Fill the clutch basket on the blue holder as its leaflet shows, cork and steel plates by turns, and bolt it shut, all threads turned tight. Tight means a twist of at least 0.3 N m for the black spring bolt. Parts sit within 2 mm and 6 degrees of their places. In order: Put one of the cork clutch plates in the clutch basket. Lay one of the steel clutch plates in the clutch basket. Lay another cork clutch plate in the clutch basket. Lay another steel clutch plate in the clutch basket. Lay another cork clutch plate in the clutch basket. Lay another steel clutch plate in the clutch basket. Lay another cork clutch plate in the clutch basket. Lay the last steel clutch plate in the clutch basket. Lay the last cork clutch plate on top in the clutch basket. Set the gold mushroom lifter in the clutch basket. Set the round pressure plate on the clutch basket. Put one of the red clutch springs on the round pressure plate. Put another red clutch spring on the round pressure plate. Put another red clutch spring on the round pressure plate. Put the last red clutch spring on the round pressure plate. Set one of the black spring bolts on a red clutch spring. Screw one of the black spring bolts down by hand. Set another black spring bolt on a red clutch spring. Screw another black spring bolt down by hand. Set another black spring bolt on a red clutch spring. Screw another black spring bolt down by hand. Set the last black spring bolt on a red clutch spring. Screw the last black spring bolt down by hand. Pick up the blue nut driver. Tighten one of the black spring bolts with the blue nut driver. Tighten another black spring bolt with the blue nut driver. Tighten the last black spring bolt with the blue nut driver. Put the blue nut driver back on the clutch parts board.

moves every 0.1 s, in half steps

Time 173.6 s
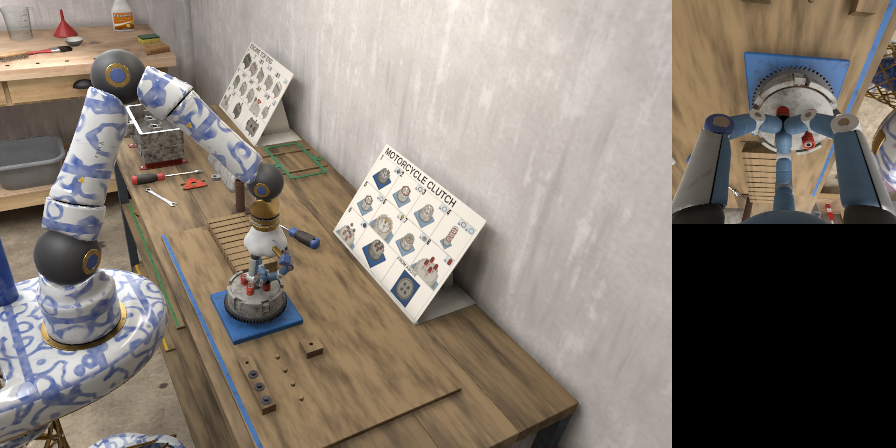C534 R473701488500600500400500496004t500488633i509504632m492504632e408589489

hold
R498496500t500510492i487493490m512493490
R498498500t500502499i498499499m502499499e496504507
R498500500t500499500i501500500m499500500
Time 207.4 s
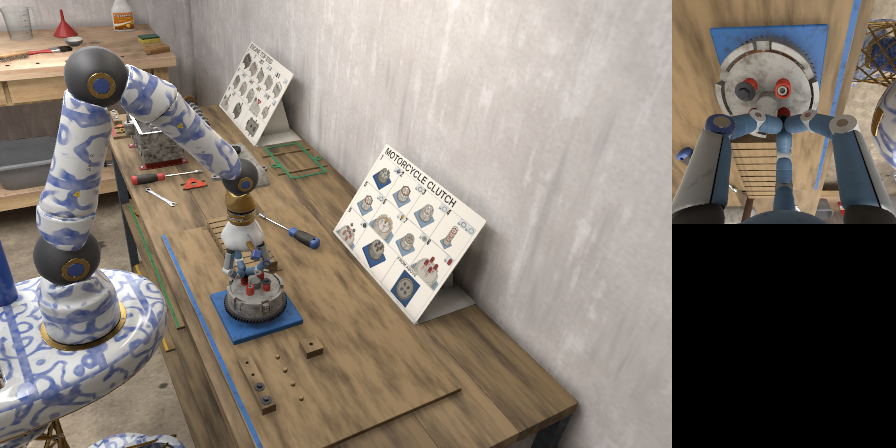C534 R460701491500600500400500506005t500489633i509504634m491505634e408581464

R502504500500546500500
R500502500500588500500
R500502500500610500500t500504498i494497496m505496496
R500502500500616500500i493496495m506496495
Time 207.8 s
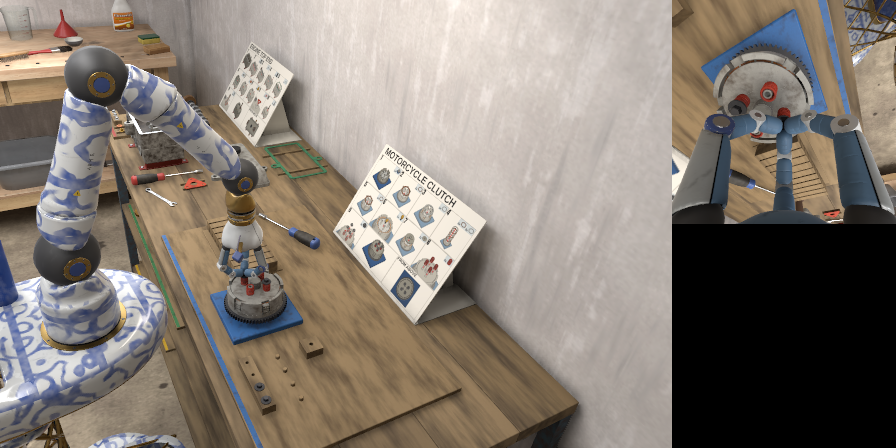C534 R460701491500600500417500555005t500489632i509505633m491505633e408581466

R500502500502616500500
R500502500502616500500t500505497i492495494m507495494
R500502500500616500500t500506496i491495493m508495493e492502516
R500502500500616500500
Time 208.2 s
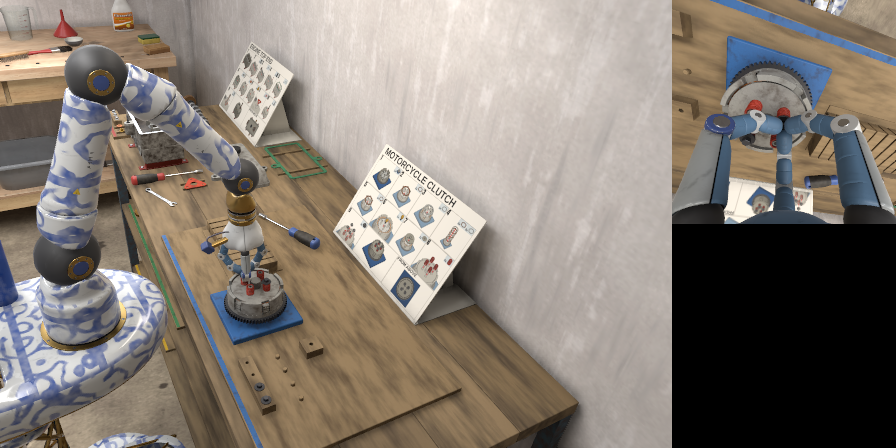C534 R460701491500600500486500599004t500489632i508505633m491505633e407581468

R498502500500614500500t500507496i490494492m510494492
R498502500502614500500
R498502500502614500500t500508495i489493491m511493491
R498502500500616500500
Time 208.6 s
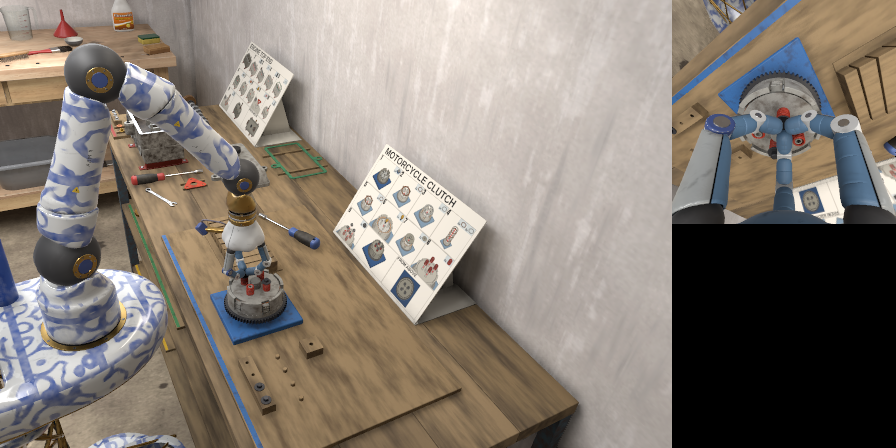C534 R461701491500600500564500577004t500489632i508505633m491505633e406582470

R498502500500616500500t500509494i488492489m512492489
R498502500500616500500e491502520
R498502500500614500500i486492488m514491488
R498502500500614498500t500510493i486491487
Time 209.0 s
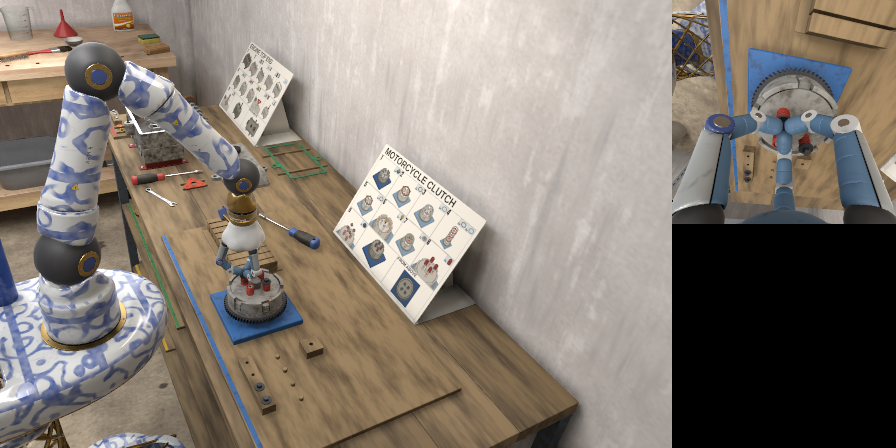C534 R461701491500600500600500504004t500489632i508505633m491506633e404582474

R496502499500616498500i485491487m515490487
R496502499502616500500
R498502501502616500500t500511492i484490485m516490485e486508529
R496502501500614500500
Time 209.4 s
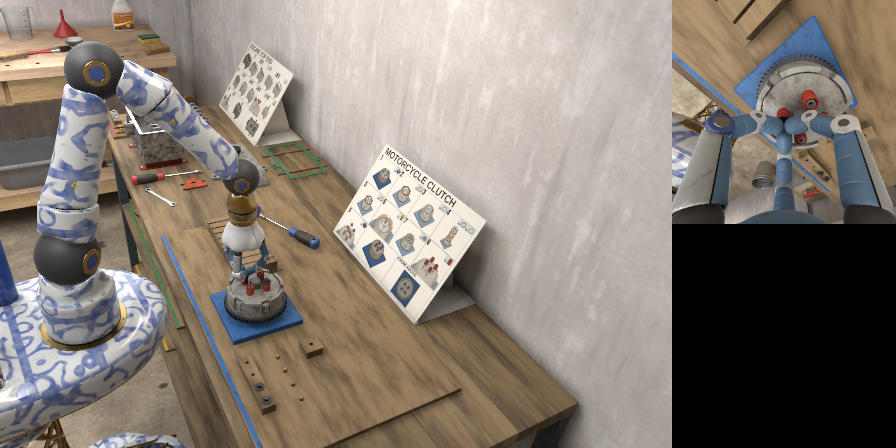C534 R461701491500600500577500436004t500490632i508505633m491506633e402583478

R496502501500614500500t500512491i483489484m517489484
R496502501500614500500i482489483m518488483
R496502501500616500500
R496502501500616500500t500514490i481488482m519488482
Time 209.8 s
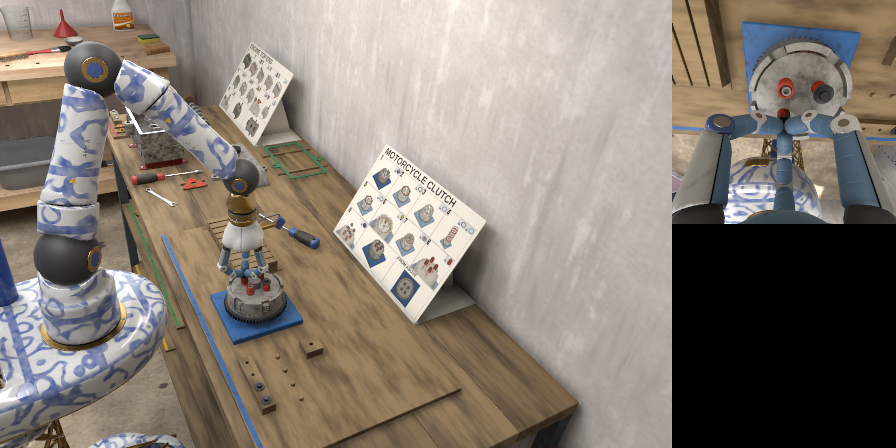C534 R461701491500600500493500400004t500490632i509505633m492506633e399586485

R496502501500614500500i480488481m519487481
R496502501500614500500t500514489i480488480m520487480e477526556
R496502501500616500500
R496502501500616500500
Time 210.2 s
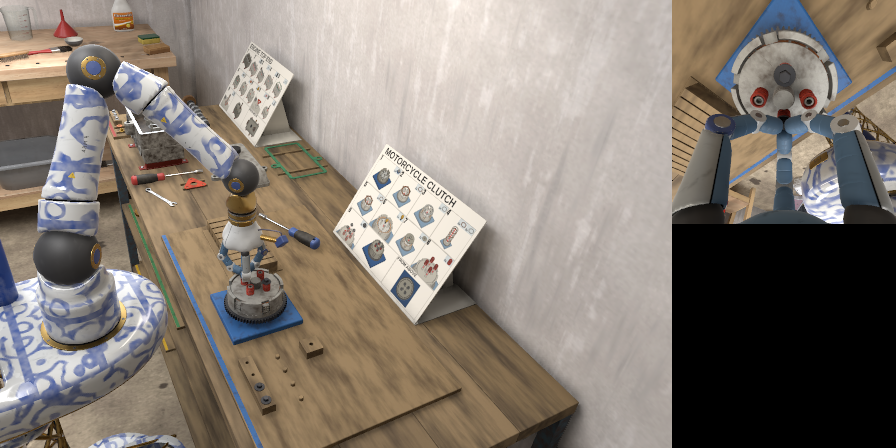C534 R461701491500600500421500438004t500490632i509505633m492505633e395590495

R496502501500614500500
R496504501500606500500e480548561
R498502501500568500500
R498502501500528502500
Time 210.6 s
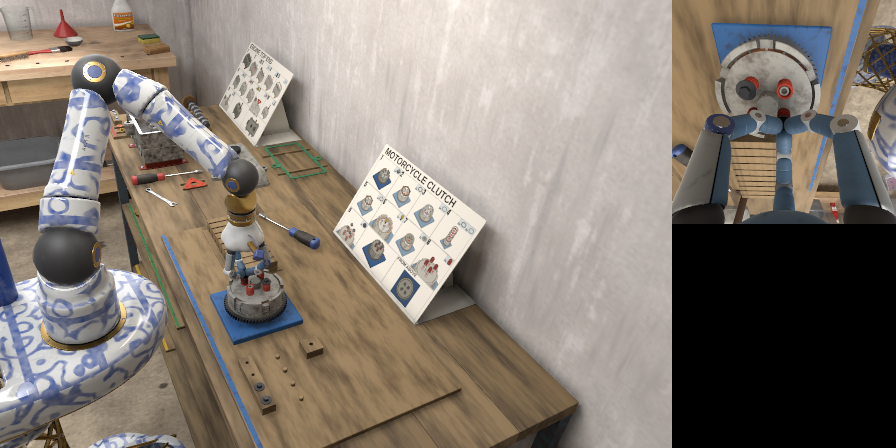C534 R461701491501600500400501504004t500489632i509504633m492505633e391598506

hold
hold
Rt500512492i484491486m516490486e494508509
R498500501500498500500t500504498i494496496m506496496e492514514
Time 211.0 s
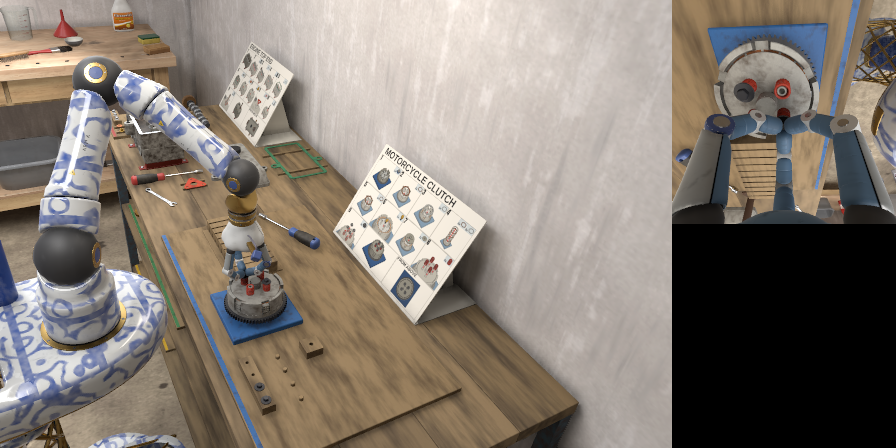C534 R461701491500600500400500507004t500489632i508505633m492505633e391599507

Rt500499500i501500500m499500500e494514517
R498502501500490500500t500498500i501501500m499501500
R498502500500452500500t500498500i502502500m498502500e502490490
R498502500500412500500t500497500i503502500m497502500
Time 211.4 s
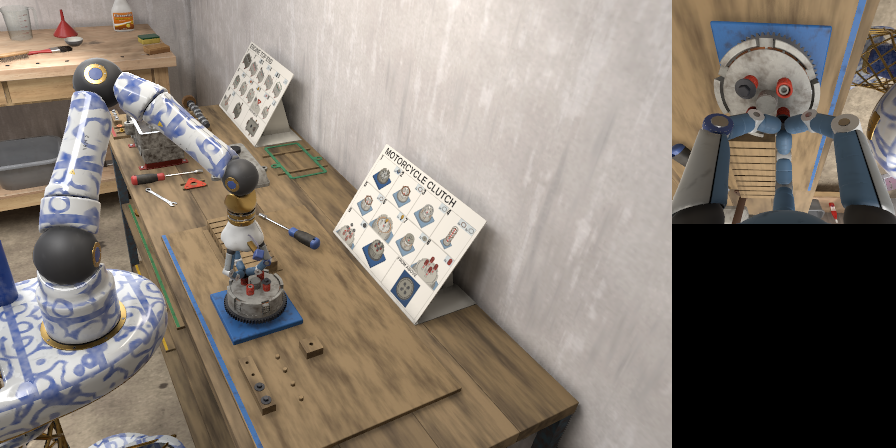C534 R460701491500600500400500492007t500487632i509505633m491505633e391600508

R500502500500390500500t500496500i504502500m496502500e518456445
R500500500500386500500
R502498499500386500500
R502500500498384500500t500501500i501501500
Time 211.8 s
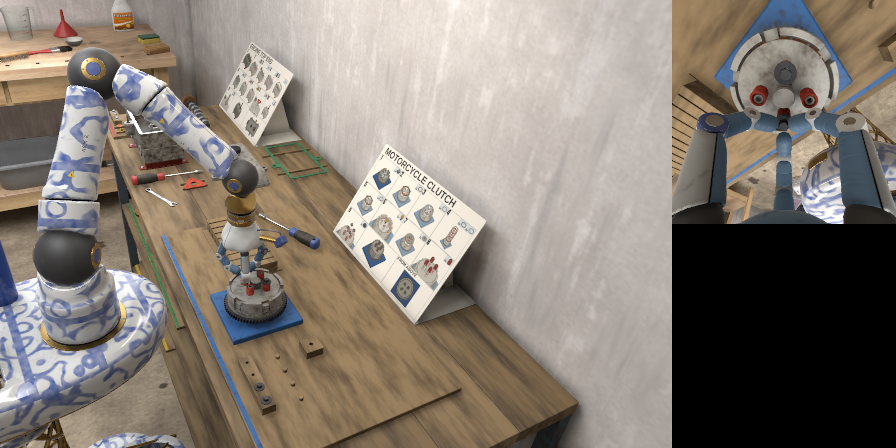C534 R460702491500600500437500422015t500483633i513507633m487507633e395591496

R500500500498384500500
R500498500500386500500
R500498500500386500500
R502500500500386500500
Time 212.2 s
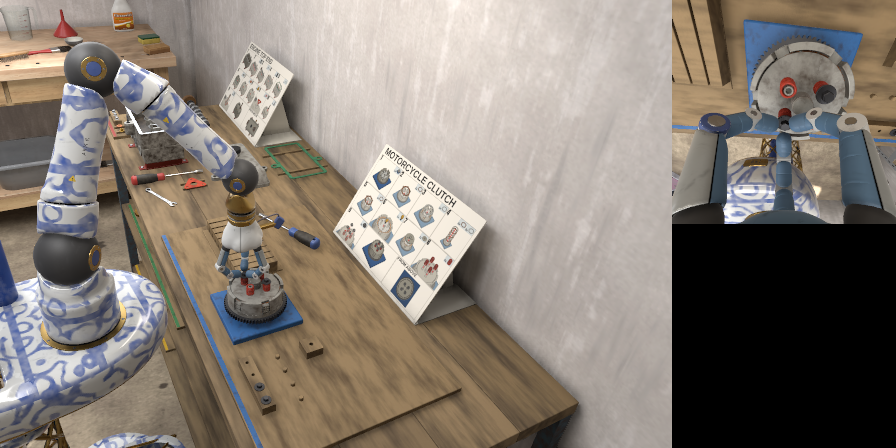C534 R460702491500600500516500401014t500485632i513507633m487507633e398586486

R500500500500386502500
R500498498500386502500
R500498500500386500500
R500500500500386500500
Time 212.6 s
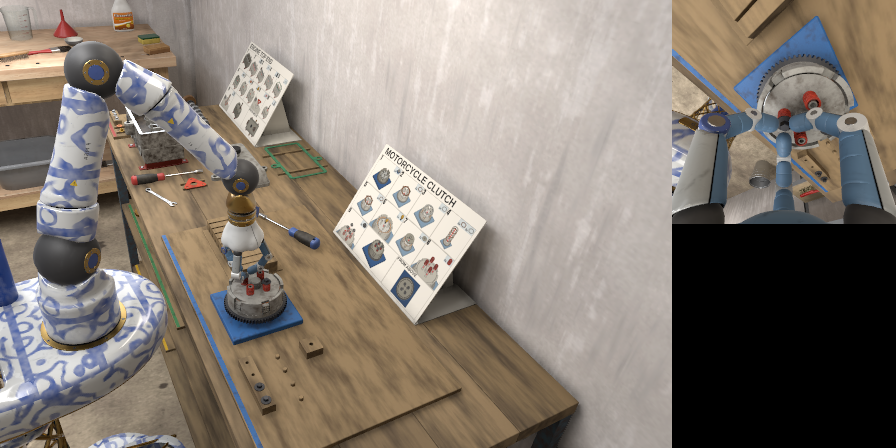C534 R460701491500600500584500446014t500485632i513507633m487507633e402583478

R500500500500386500500
R500500500500386500500
R500500500500386500500
R500500500498386501500
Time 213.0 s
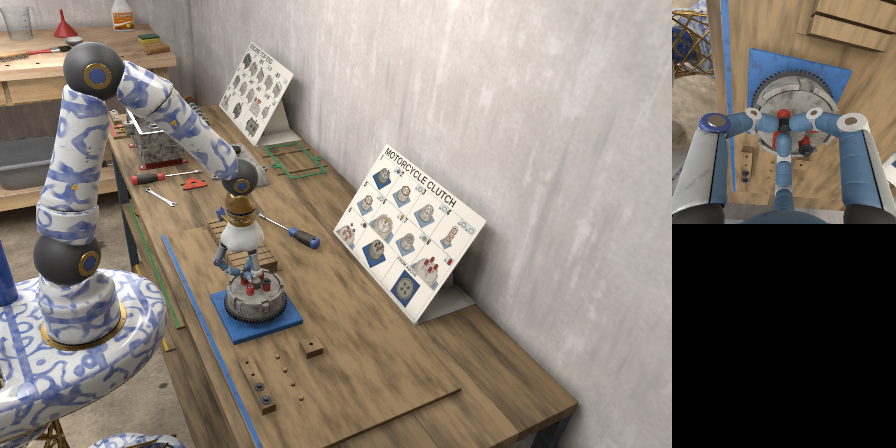C534 R460702491500600500596500527014t500485632i513507633m487507633e404582473

R500500500498386501500
R500500500500386500500
R500500498500386500500
R500498498500386500500e503498495
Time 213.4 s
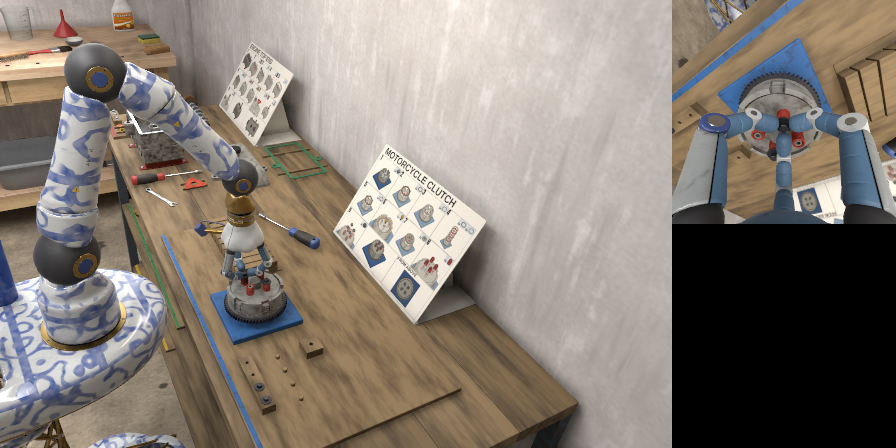C534 R460702491500600500545500589014t500485632i513507633m487507633e406582470

R500498500498386500500
R500500500498386500500
R500500500498386501500
R500500500500386502500
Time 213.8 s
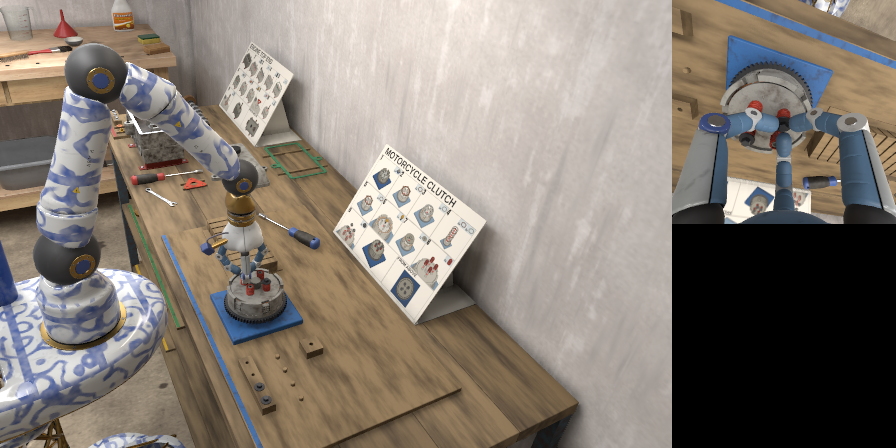C534 R460701491500600500464500593014t500485632i513507633m487507633e407581468

R500500500500386500500
R500500500500386500500
R500500500498384500500
R500500500498392500500
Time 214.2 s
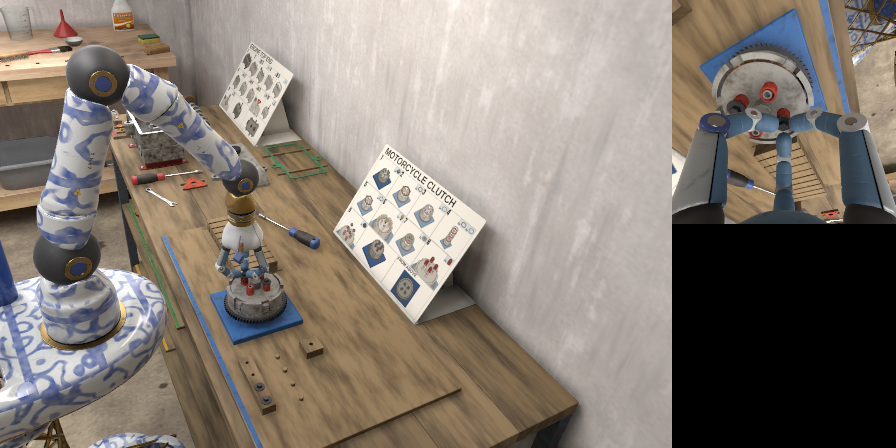C534 R460702491500600500407500535014t500485632i513507633m487507633e409581466

R500498500500432500500
hold
R500500500500496500500
hold
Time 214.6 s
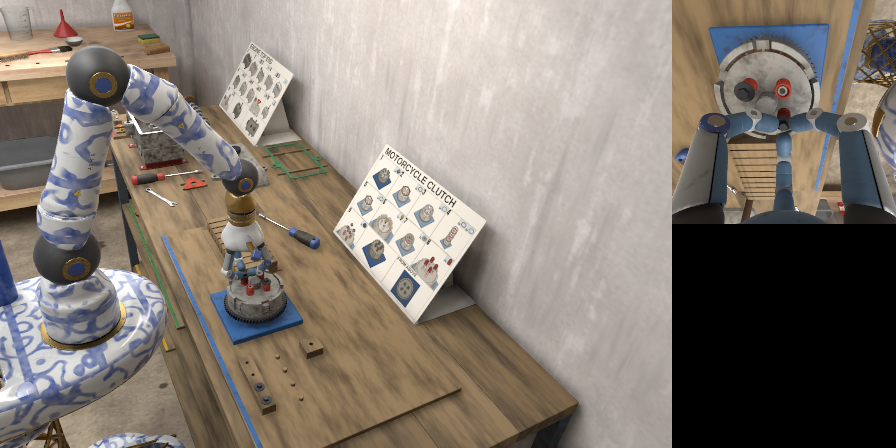C534 R460702491500600500400500506014t500485632i513507633m487507633e409581465

Rt500503500i497499500m503498500
Rt500505500i495497500m505497500
Rt500505500
Rt500505500i495497499m505497499
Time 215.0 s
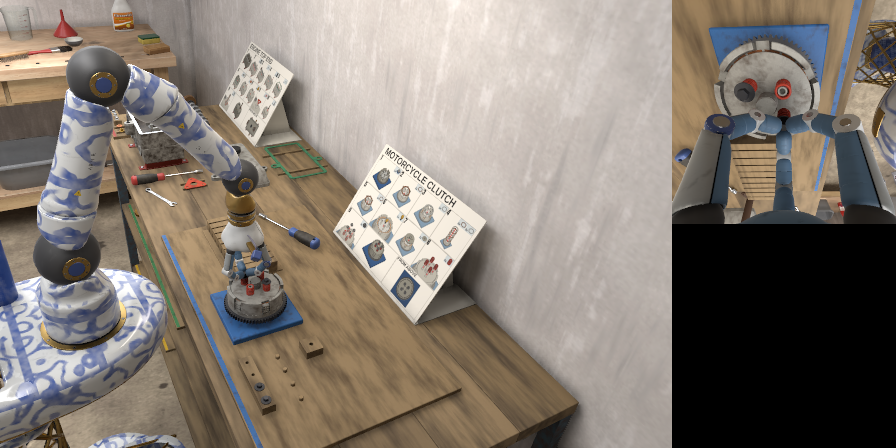C534 R460702491500600500400500506006t500489633i510505633m491505633e409581465

Rt500499500i497499500m501500500
R500500500t500503497i495497496m505497496
R500500500500508500500
R500500500500546500500t500505498i495497496m506497496
R500502500502588500500
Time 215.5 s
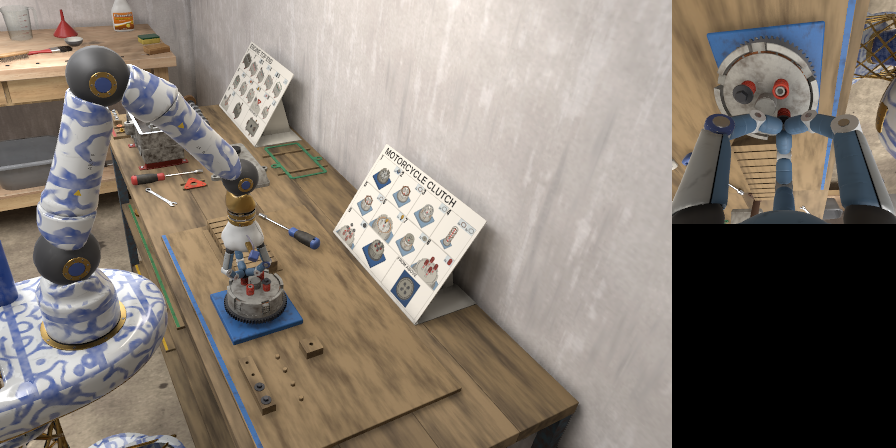C534 R460701491500600500402500519005t500489632i509505633m492505633e409581465

R500502500502610500500t500505498i494497496m506496496
R500502500500616500500t500505497i493496495m507495495
R500502500500616500500
R500502500500614500500t500506497i492495494m508494494e492502516
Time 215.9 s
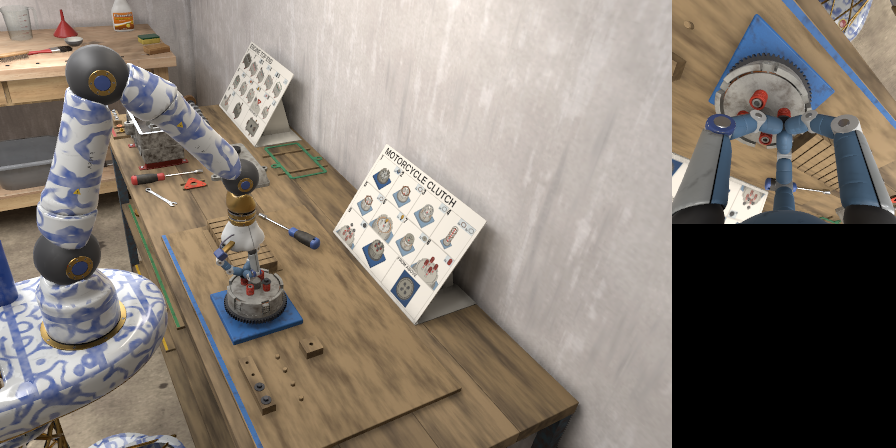C534 R460701491500600500447500585004t500489632i509505633m492505633e408581467

R498502500502614500500t500506496m509494493
R498502500500616500500t500507496i491494493
R498502500500616500500t500507495i490494492m511493492
R498502500500616500500
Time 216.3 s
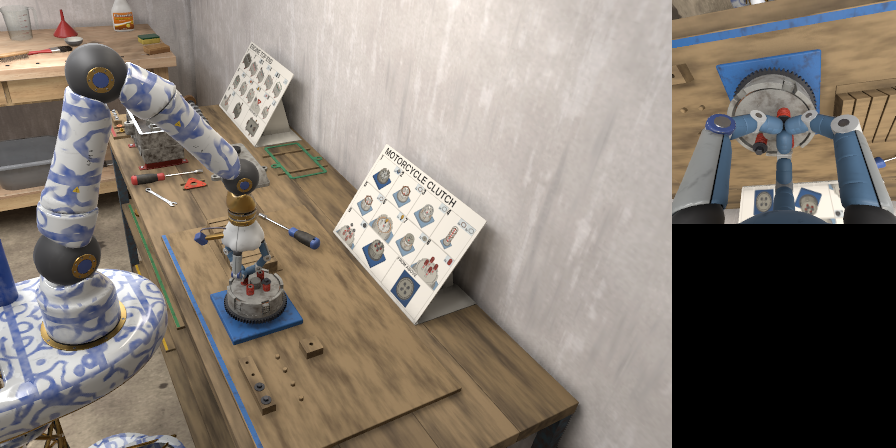C534 R460701491500600500527500596004t500489632i508505633m491505633e406582470

R498502500502616500500t500508494i489493491m512492490
R498502500502614500500
R498502500500614500500t500509494i487492490m513491489e491504520
R498502500500616500500
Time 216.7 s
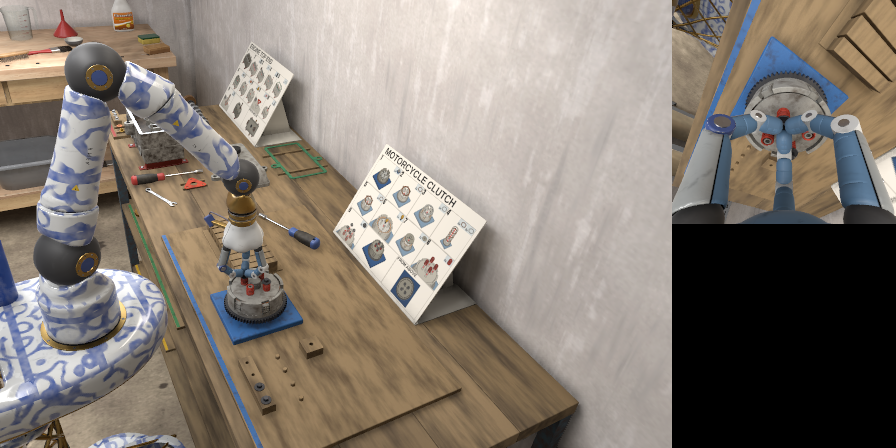C534 R461701491500600500590500544004t500490632i508505633m491505633e405582473

R498502500500616500500t500510493i486491488m514491487
R498502500500616500500t500511492m515490486
R498502500500614500500i485490487m516490486
R498502500500614498500t500512492i484490486m516489485e484508529
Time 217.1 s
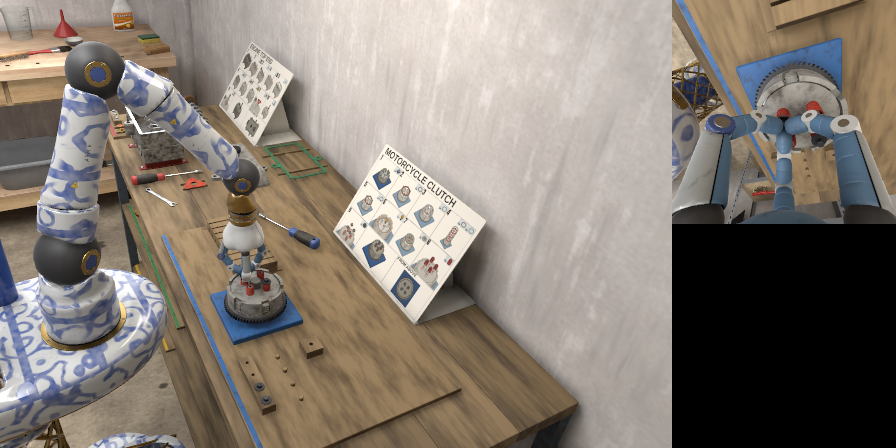C534 R461701491500600500593500463004t500490632i508505633m491505633e403583477

R496502499500614498500
R496502501500616500500t500513491i483489485m517489484
R498504500502616500500t500513490i482489483m518488483
R498504500500614500500
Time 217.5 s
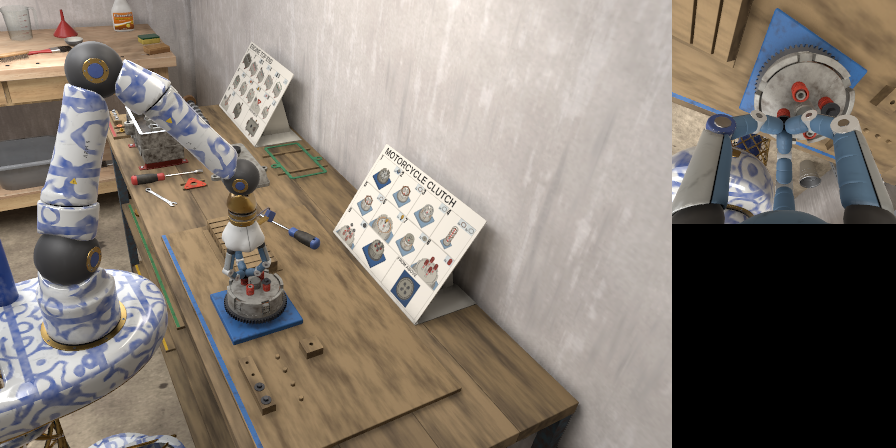C534 R461701491500600500534500406004t500490633i508505633m492505633e400585483

R498504501500614500500t500514489i481488482m519487481
R496504501500616500500e478524552
R496504499500616500500t500515489i480487481m520487480
R496504501500614500500t500515488i480487480m520487479
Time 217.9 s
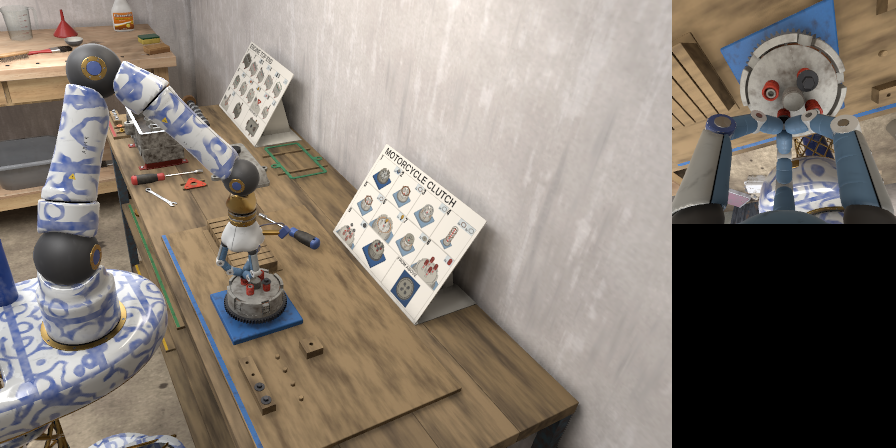C534 R461701491500600500453500412004t500490633i509505633m492505633e396589493

R496504501500614500500
R496504501500614500500
R496504501500616500500
R496504499500608500500
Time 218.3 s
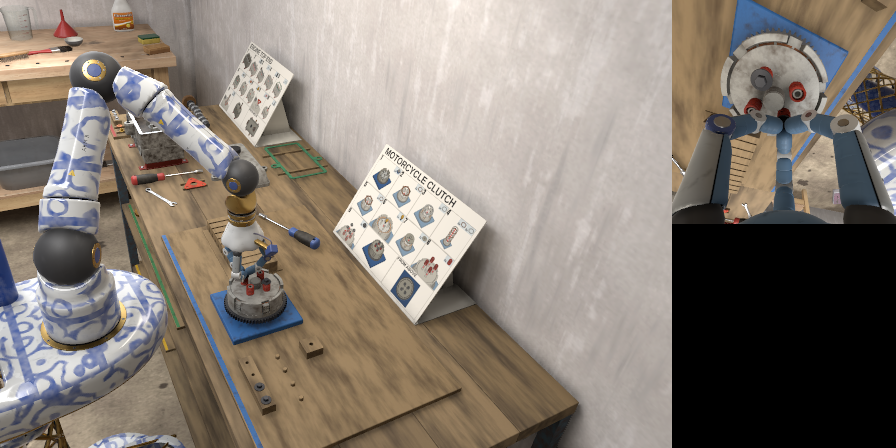C534 R461701491500600500406500465004t500489633i509505633m492505633e392596504

R498504500500568502500
R498504500500526502500
hold
hold
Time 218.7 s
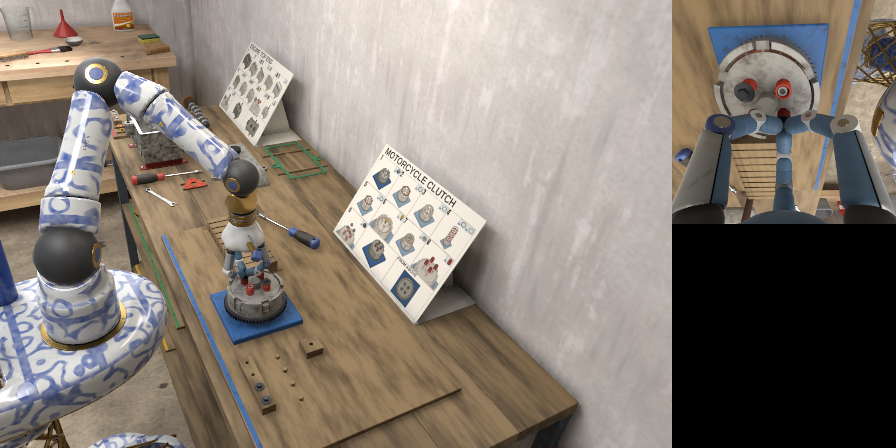C534 R461701491500600500400500506004t500489633i509505633m492505633e391600508

Rt500513491i483490485m516489485
Rt500504498i494496496m506496496
R498502500t500499500i501500500m499500500
Rt500498500i501501500m499501500
Rt500498500i502501500m498501500
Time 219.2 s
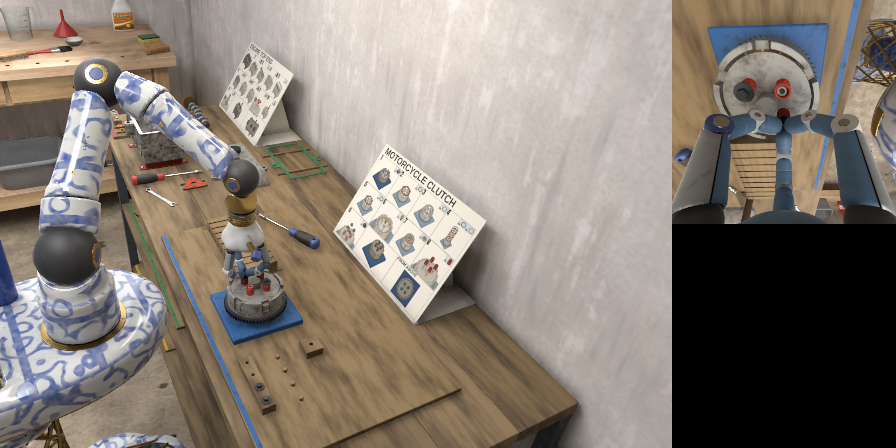C534 R461702491500600500400500506006t500488632i509505633m491505633e391600508

R498502500t500497500i503502500m497502500
Rt500494500i506504500m494504500
Rt500489501i508505500m491505500
Rt500492500m493504500
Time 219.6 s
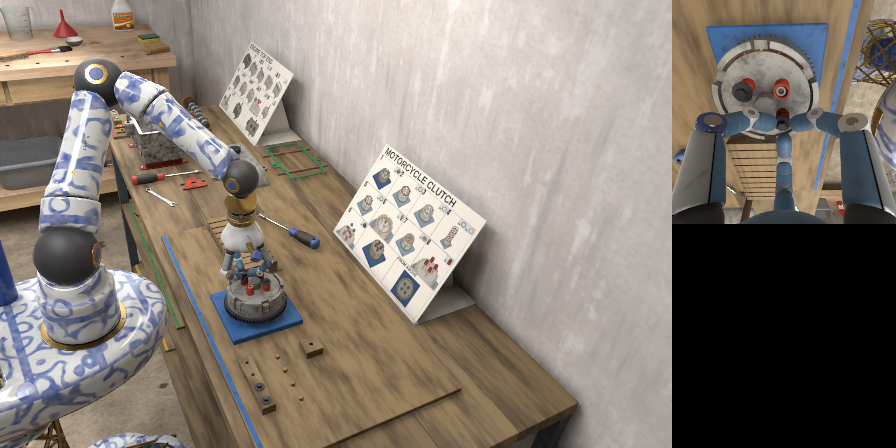C534 R460702491500600500400500506021t500480633i515509633m485509633e391600508

Rt500496500
hold
Rt500501500
R500496498
R502478490500492500500
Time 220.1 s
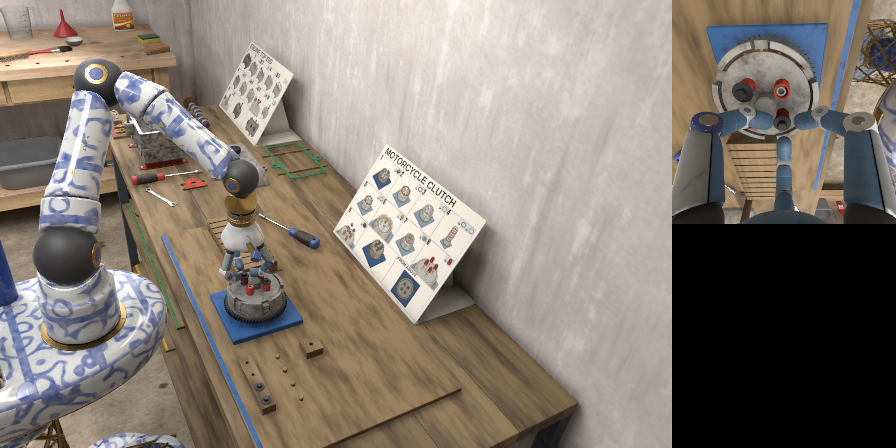C534 R460702491500600500400500506026t500478633i518510633m482511633e391600508

R506462475500480500500
R515470442500452500500
R525488409500426500500
R529498394500412500500
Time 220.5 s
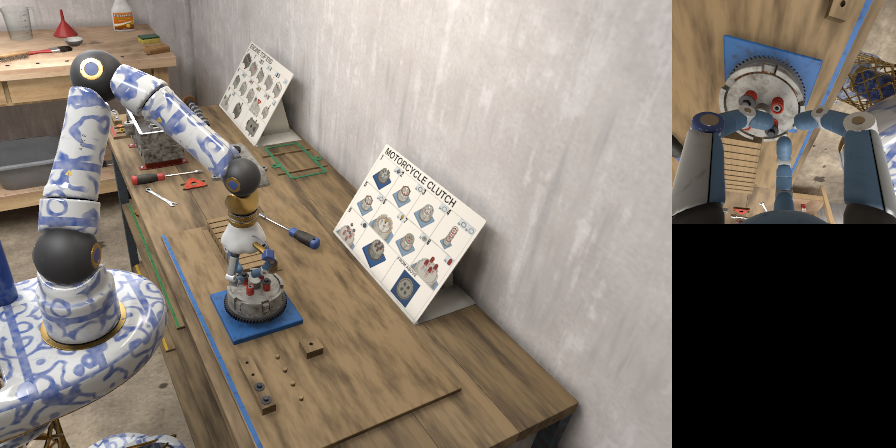C534 R463696480500600500404500473026t500479633i518510633m482511633e396593498

R528500392498410500500
R528500392498410500500
R530498392498410500500
R530498392498410500500
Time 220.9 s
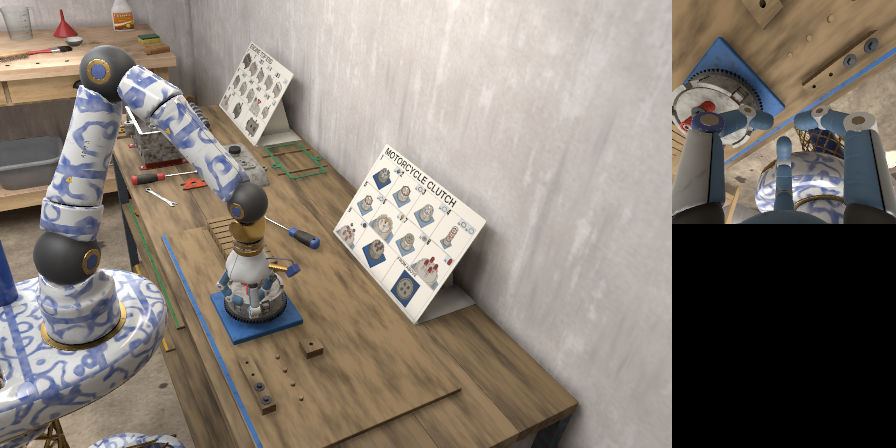C534 R469696457500600501440500420026t500479633i518510633m482511633e408585480

R528500392498408500500
R527508395498408500500
R525518403498410500500
R518550428498416500500
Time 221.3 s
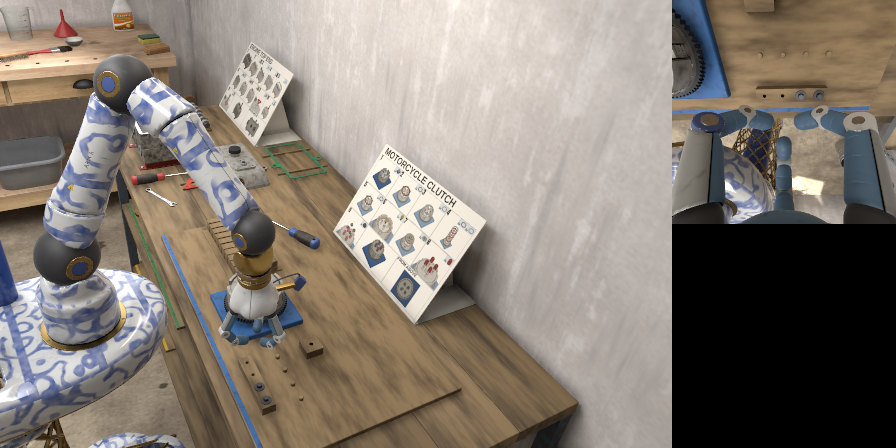C534 R474697438500600500494500400026t500479633i518510633m482511633e419585468

R511580457500424500500
R505586481500442500500
R501570494500460500500
R500540500500480498500
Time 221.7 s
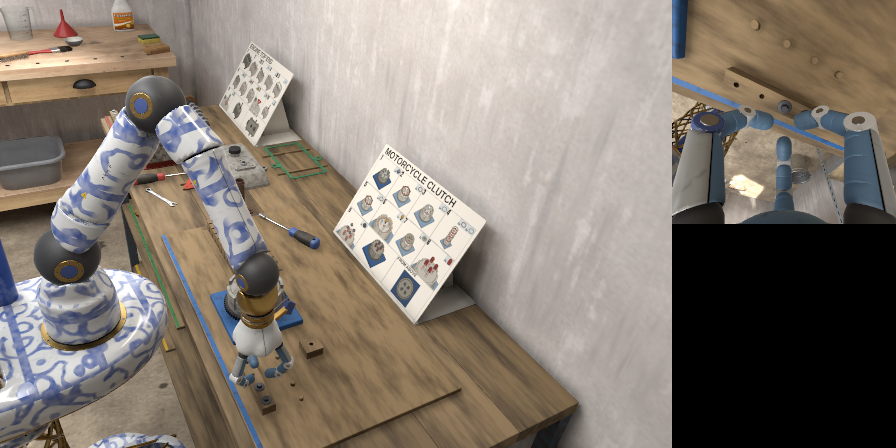C534 R476714430499600500545500411026t500479633i518510633m482511633e432591463

hold
hold
hold
R501512502
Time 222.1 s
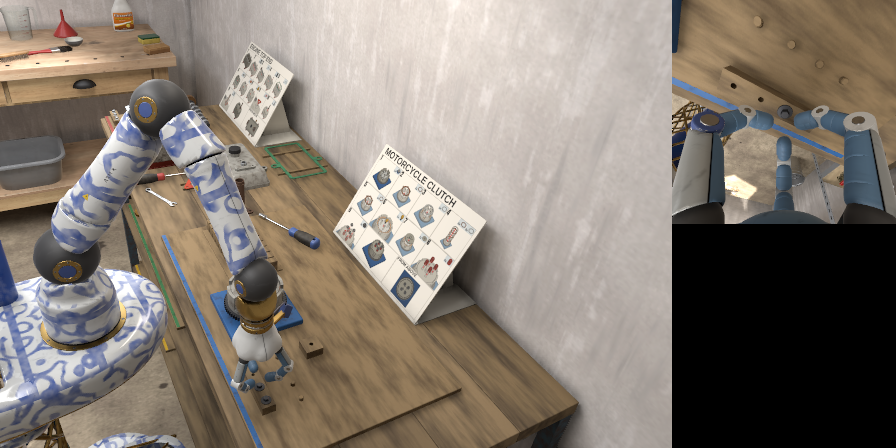C534 R476716430500600500547500412026t500479633i518510633m482511633e433592462

R503524503
R504528501
R502524500
R500514500
